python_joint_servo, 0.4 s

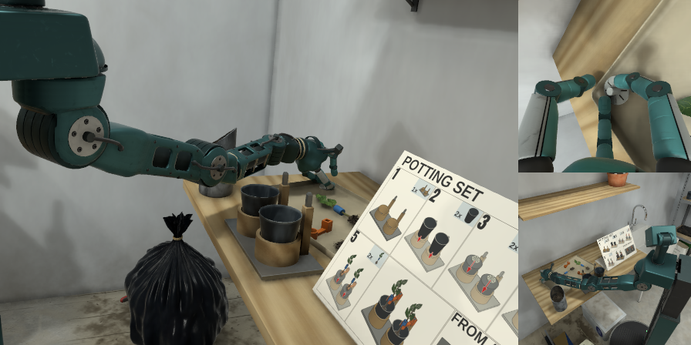R joints -10 63 30 -72 -21 -108, 867 65 912, 71 -12 -69, -68 12 -72, 28, tips 0 -23 152, 20 12 153, -19 11 152. Torso joints 533. Base. Camera -228 -717 1367, 68 66 -32, 71 -70 7
arm.servo_j([-0.173, 1.100, 0.518, -1.251, -0.360, -1.887])
arm.gripper.move(0.028)
arm.move_thumb(0.000, -0.023, 0.152)
arm.move_index(0.020, 0.012, 0.153)
arm.move_middle(-0.019, 0.011, 0.152)
torso.move(0.533)
base.move(0.000, 0.000, 0.000)

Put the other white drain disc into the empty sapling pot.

arm.servo_j([-0.175, 1.102, 0.504, -1.276, -0.358, -1.859])
arm.gripper.move(0.022)
arm.move_thumb(0.000, -0.017, 0.152)
arm.move_index(0.016, 0.009, 0.153)
arm.move_middle(-0.016, 0.009, 0.153)
